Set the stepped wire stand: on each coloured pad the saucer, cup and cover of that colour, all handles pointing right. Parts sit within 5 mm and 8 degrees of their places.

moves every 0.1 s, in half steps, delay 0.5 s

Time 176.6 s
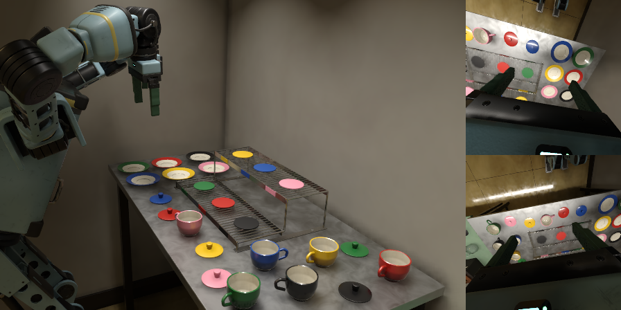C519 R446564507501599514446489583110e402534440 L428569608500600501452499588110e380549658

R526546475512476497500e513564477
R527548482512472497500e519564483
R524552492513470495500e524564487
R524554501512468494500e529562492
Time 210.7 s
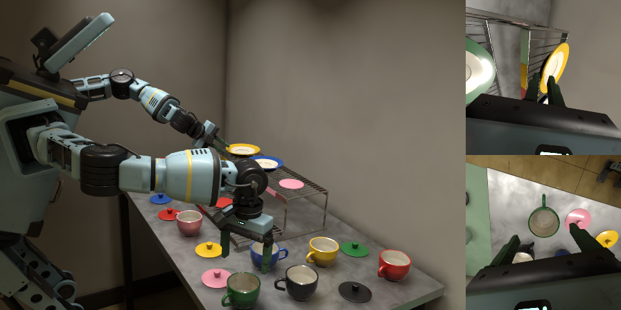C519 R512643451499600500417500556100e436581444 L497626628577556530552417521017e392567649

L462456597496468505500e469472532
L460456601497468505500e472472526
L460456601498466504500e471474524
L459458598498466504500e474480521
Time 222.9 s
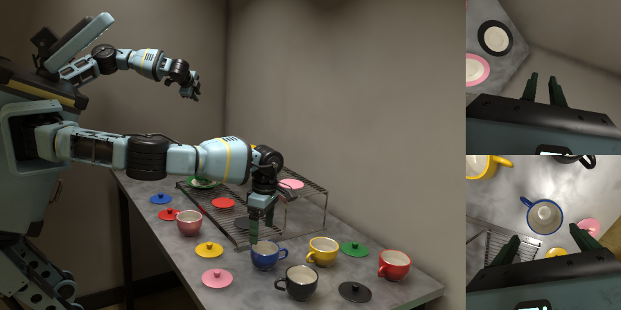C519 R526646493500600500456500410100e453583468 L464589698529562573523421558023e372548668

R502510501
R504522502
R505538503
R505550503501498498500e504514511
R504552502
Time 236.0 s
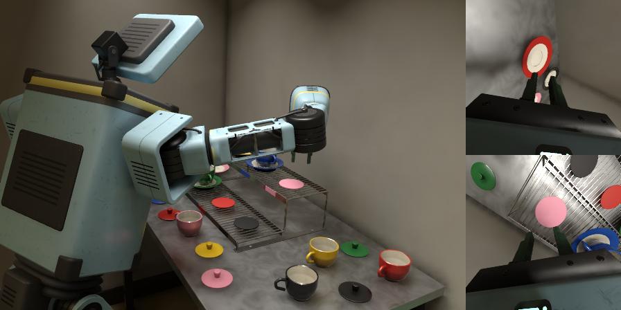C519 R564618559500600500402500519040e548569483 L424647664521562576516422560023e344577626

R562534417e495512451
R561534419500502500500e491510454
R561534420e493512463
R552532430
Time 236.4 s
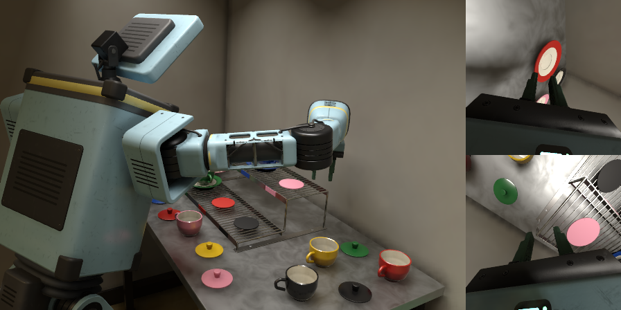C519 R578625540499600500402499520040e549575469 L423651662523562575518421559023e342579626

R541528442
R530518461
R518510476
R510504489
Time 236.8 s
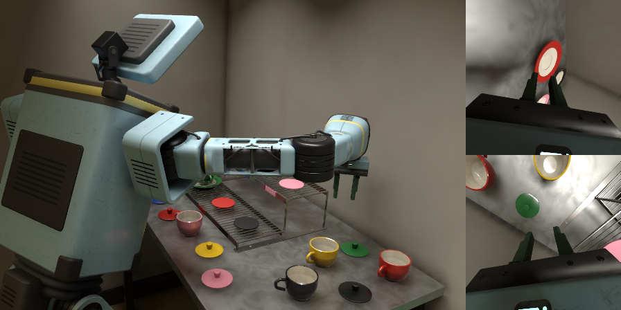C519 R592633522499600500402499521040e548578459 L423651662523562575518422559023e342579626

R504502497498502499500
hold
hold
L501506503
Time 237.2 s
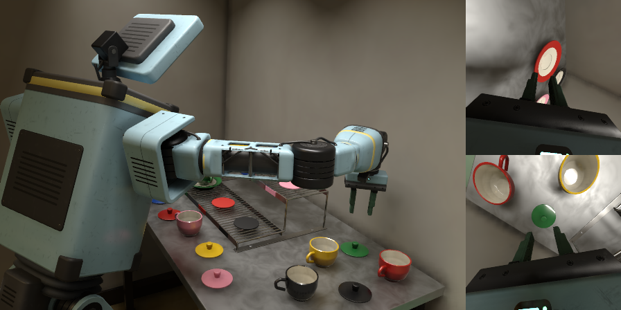C519 R599637513499600500402499520040e547579456 L423651662523562575518422559023e342579626

L504512506e502516501
L504522511502500501500e502528501
L504530515
L508534520
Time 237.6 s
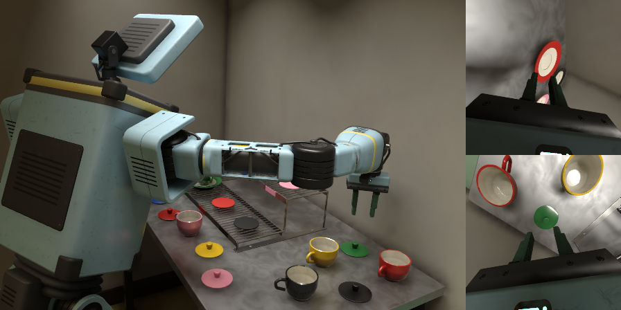C519 R599637512500600500402500521040e547579456 L423651662523562575518422559023e342579626

L508536524
R500500500 L509534527
L510528529
L508518526
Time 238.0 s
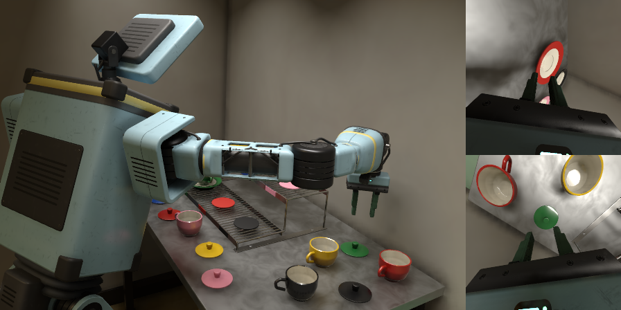C519 R599637513500600500402500521040e547579456 L424656664523562575518421559023e343584626

L506510520
L505506513
L505504509
L502502505
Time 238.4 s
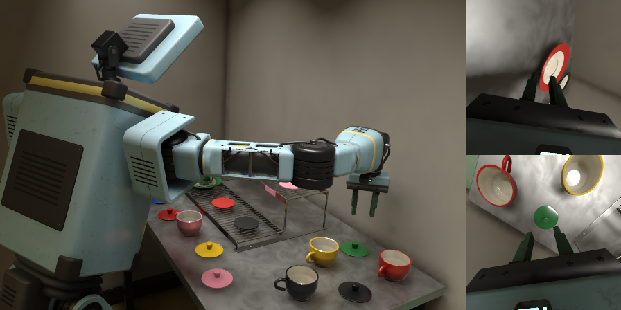C519 R599637513500600500402500521040e547579456 L426663670523562575518421559023e347588626

hold
hold
L500498500501500498477
hold
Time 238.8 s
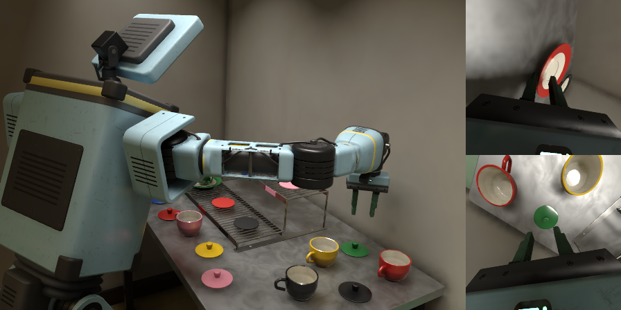C519 R599637513500600500402500521040e547579456 L427665674523562575518421559023e349589627

L500500500
hold
hold
hold
L500498500499500502500
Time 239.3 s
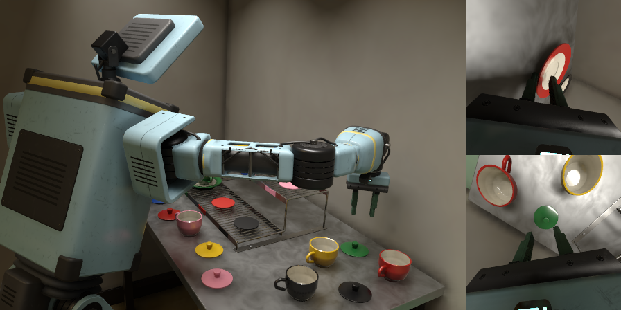C519 R599637513500600500402500521040e547579456 L427665674523561576518421559014e348589627

L501490503502500501500
L502474505504500500500
L501458507505500498500e493478501
L504446502505502498500e491470500
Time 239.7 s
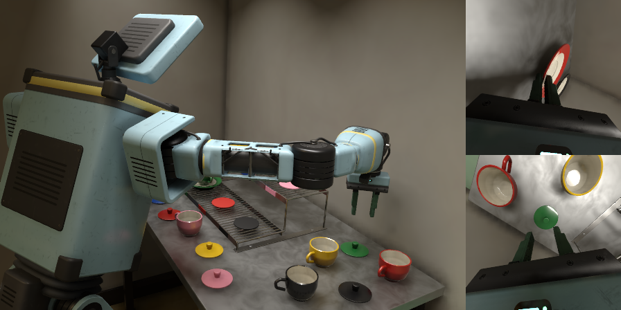C519 R599637512500600500402500521040e547579456 L427664674524560577517420557007e348589627

L512436494505504498500e489468499
L523438471503510499500e487470498
L531450446500516500500e494472499
L541456424500522500500e498474499
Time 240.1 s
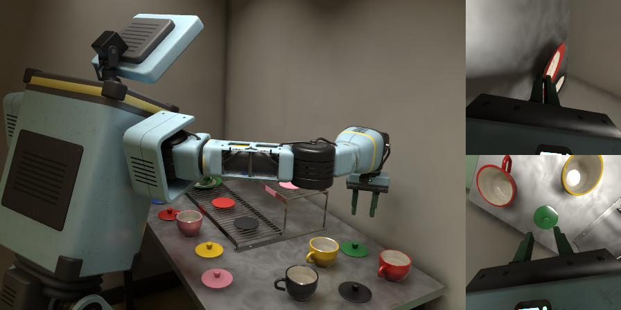C519 R599637513500600500402500521040e547580456 L427660675524557579517418554004e348587627

L548464410499528502500e504478500
L551464403496530503500e513478500
L550468400496528503500e521478501
L551464403498528499500e529478500
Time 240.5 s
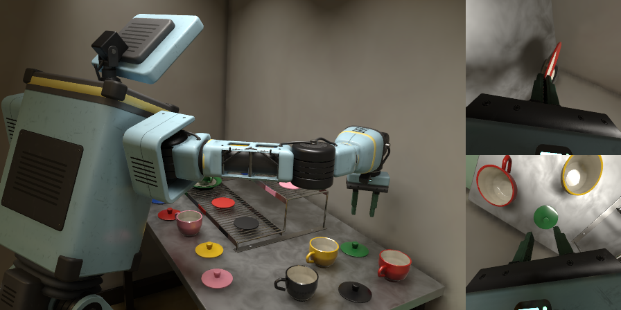C519 R599637513500600500402500521040e547579456 L431647671529555579519416551004e345580626

L549466404498528499500e531480500
L550462402498530499500e534478499
L550466402500530500500e538476499
L550470400500530500500
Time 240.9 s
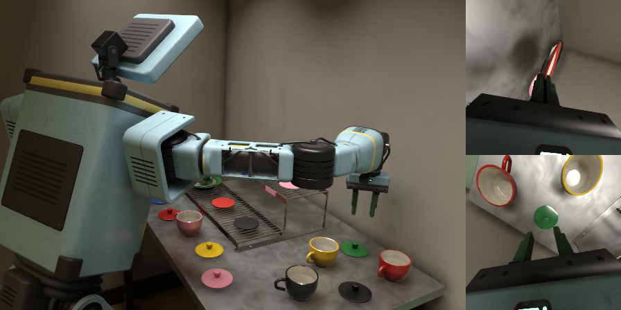C519 R599637513500600500402500521040e547579456 L441639651543557570531418548004e348575626

L550472400499528497500
L550486397499528497500
L551492398502530496500e565498494
L550506400502530496500e568508493
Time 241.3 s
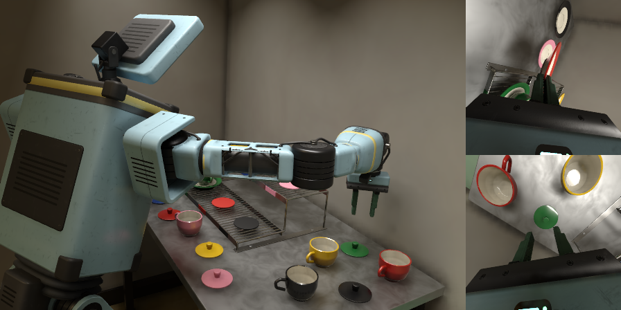C519 R599637513500600500402500521040e547580456 L452632629557558558541419542004e356570627

L549518399502530496500e571520492
L546532405503528495500e571532490
L542544409503526495500e571544486
L536550422503522495500e561552485
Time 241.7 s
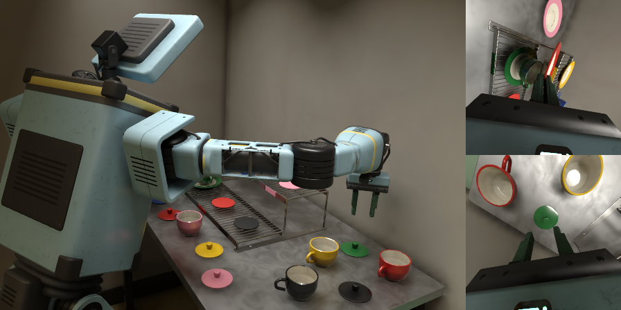C519 R599637513500600500402500521040e547579456 L463627607569558544548418532004e368568626

L530554437502518496500e550554484
L521544457501512498500e535540488
L510532474501508498500e520530492
L503514488e506516496
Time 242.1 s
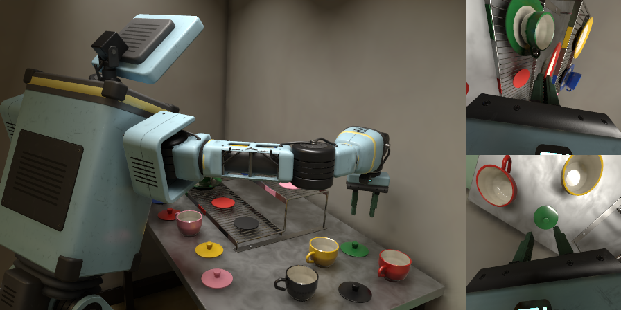C519 R599637513500600500402500521040e547579456 L474632586578555529552417519004e384575623

Le500504500
hold
hold
L505502503
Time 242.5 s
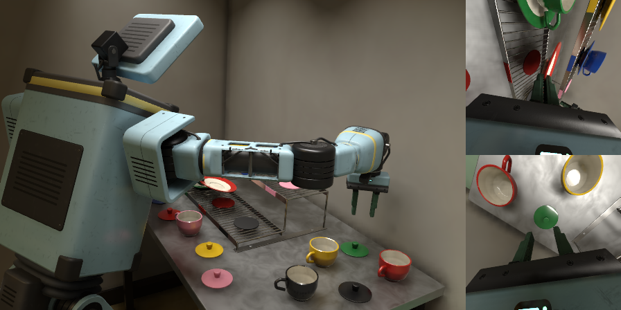C519 R599637513500600500402500521040e547579456 L479643573582553520552415512004e393584621

L509510504499500497500
L513518504
L517524506
L518530504
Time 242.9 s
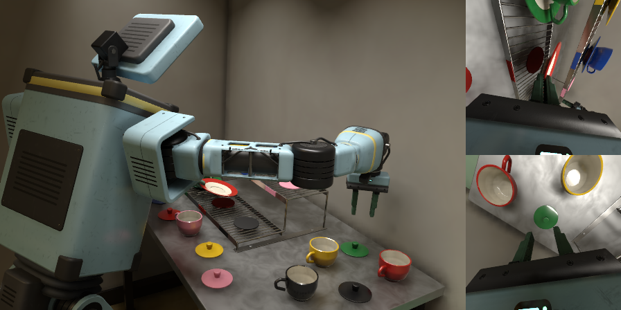C519 R599637513500600500402500521040e547579456 L480644572583553519552415512004e393585620

L513534504500500500500
L507534503499500502500e510516494
L500530500499500502500
L494528499500500504500
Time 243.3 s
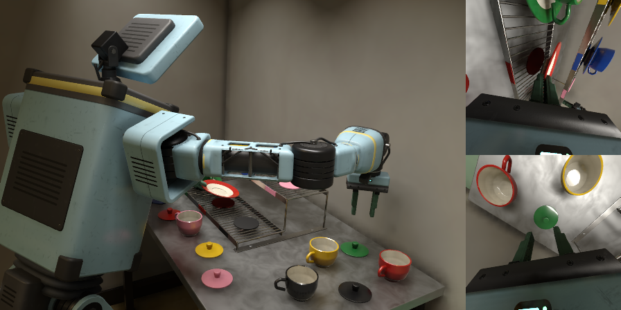C519 R599637513500600500402500521040e547579456 L482647573583553519551415512004e394588620

L494528499498500508500
L496522500
L497518501498500508512
L498514499
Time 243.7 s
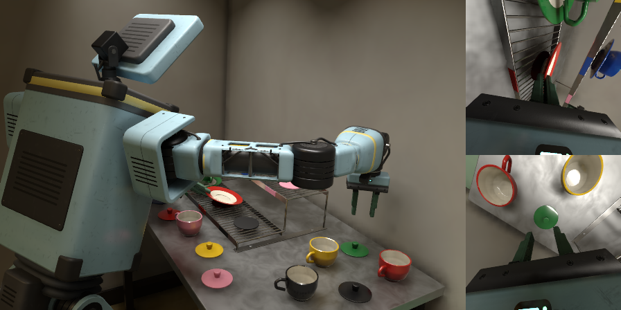C519 R599637513500600500402500521040e547579456 L485653574583552519551415512004e395592619

hold
L500500500
hold
hold
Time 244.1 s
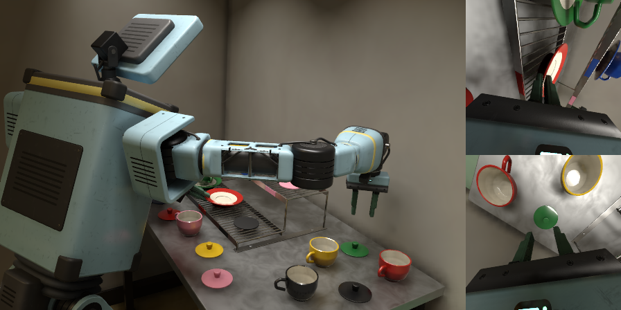C519 R599637513500600500402500521040e547579456 L484657574583553519551415512006e395595619

hold
R499512502 L494498499
R497526505 L490494497
R496540509500498500500 L483484498500498500500
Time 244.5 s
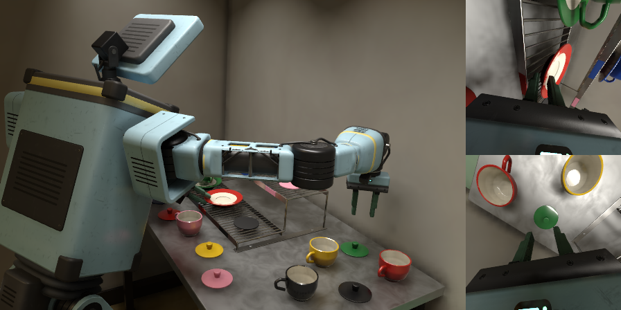C519 R599637513500600500402500521040e547579456 L484658574581555518554417512017e395594618

R495548511 L478474500
R496542509 L472464511499496502500
R497530507 L470456525498494504506
R498516504 L471452546498490504500e460446518
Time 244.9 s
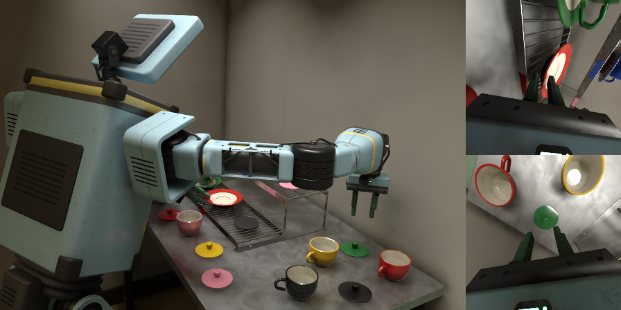C519 R599640513500600500402500521040e547580457 L483658573581555518554417512017e395594619

R499506502 L473452565498488504500e452442517
L478454583498484504500e443444517
L481458595498482504500e438450514
L484460603498480504500e437454512
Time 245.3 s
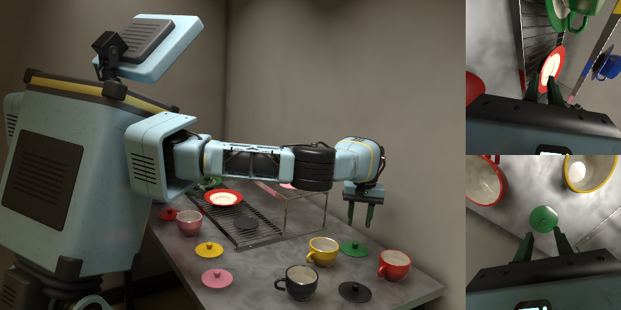C519 R598649515500600500402500521040e548582458 L477650576580557520555418515017e390588622

L482466607498480504500e438460508
L481478608498480504500e447470503
L480484610499478502500e452480503
Re500496500 L480494610499478502500e462488501
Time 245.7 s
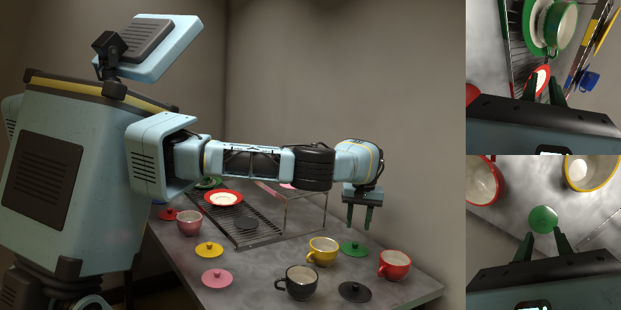C519 R598650515500600500402500521040e548582459 L472640593575559529555419522023e378576625

L478504609498478504500e466494501
L480502610499480502500e476494499
R499504497500500500500 L477514611499478502500e484504501
L479512612502478501500e486506502
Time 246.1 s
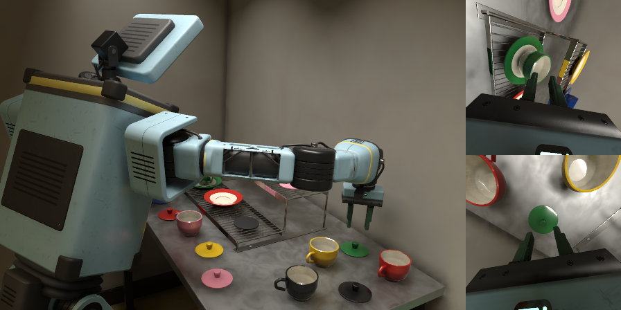C519 R598649515500600500402500521040e548582459 L467634617569561539552421531023e365569626

L479506612502478501500e493506501
L477510611499478502500e502506501
L479510612500478500500e506506501
L479510608502480501500
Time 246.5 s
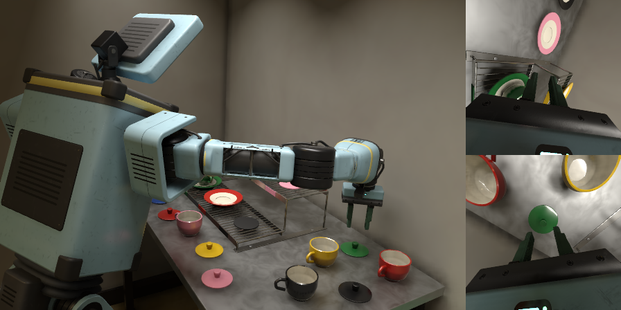C519 R598650515500600500402500521040e548582459 L463636642561563549548422540023e360569626

L480508601502480501500
L482506587503482499500
L487506569501486498500
L490504548500490500500
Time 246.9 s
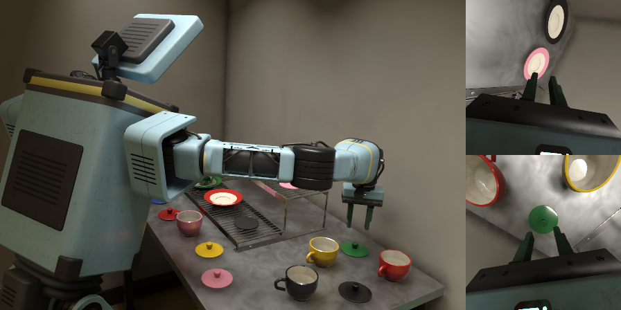C519 R598650515500600500402500521040e548582458 L458638666551563559541422548023e360570627

R500500500 L494502530500494500500
hold
hold
L500500500
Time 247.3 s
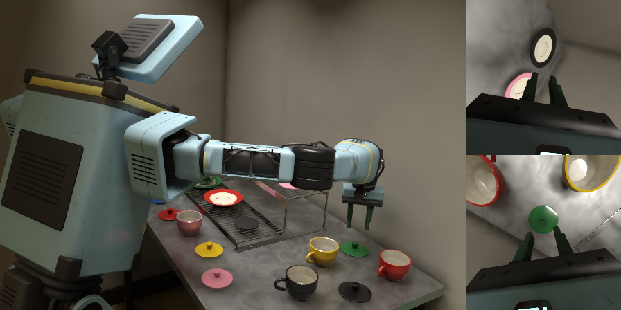C519 R598650515500600500402500521040e548582458 L454639686544562565534422552023e363573627

hold
R500502500
R500508500
R500514500
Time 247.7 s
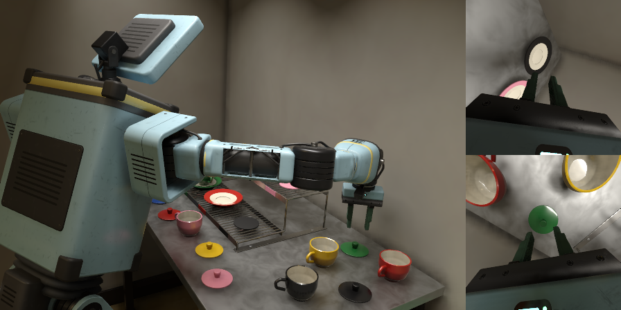C519 R598649515500600500402500521040e548582458 L453639690542562566533422553023e364574627

R499526502
R501536503
R500544500
R500546500
R500542500
